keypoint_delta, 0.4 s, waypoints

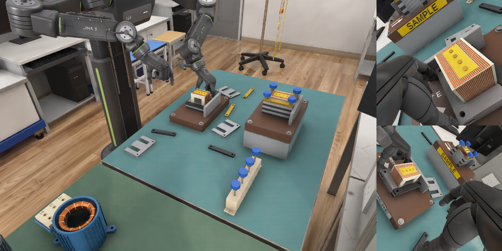R -112 435 877, 0 100 0, 99 0 -17, 46, tips 13 -1 105, 13 80 105, 5 37 62, -8 34 55, -18 33 50. L 53 565 993, -9 98 -15, -85 0 53, 47, tips 12 1 104, 13 -80 105, 5 -37 62, -8 -34 55, -18 -32 50. Base. Camera 617, -2 58 81, 100 3 0

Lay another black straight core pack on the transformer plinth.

R500500500t500500500i500500500m500500500r500499499l500500500 L505431528496500501503500497t501500500i499500500m500500500r500500500l500500500 B500500500
